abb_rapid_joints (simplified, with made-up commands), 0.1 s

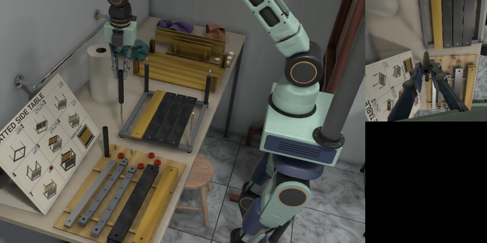R joints -1 39 -3 81 2 59 78, 607 -4 292, 2 0 -100, -99 -17 -2, 18. Torso joints 443. Camera 135 1094 1049, 17 -76 -63, -96 -27 7
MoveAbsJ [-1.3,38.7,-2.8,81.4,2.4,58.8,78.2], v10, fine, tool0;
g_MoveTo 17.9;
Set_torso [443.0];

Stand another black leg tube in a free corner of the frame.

MoveAbsJ [-1.5,42.0,-2.9,80.7,2.4,57.3,78.3], v150, fine, tool0;
g_MoveTo 12.1;
